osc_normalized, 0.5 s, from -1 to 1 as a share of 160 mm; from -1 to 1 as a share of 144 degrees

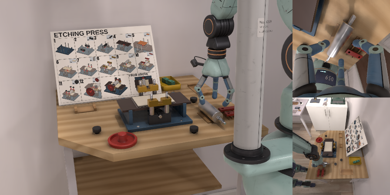R 363 39 66, 0 0 -100, -3 -100 0, 68, tips 0 -42 147, 36 21 147, -36 21 147. Base. Camera -558 561 482, 89 -27 -36, -30 -95 -2

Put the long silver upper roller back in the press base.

[0.007, 0.002, -0.245, 0.000, 0.000, -0.003, 0.04, 0.000, 0.000, 0.000, 0.000, 0.000, 0.000, 0.000, 0.000, 0.000, 0.000, 0.000, 0.000]
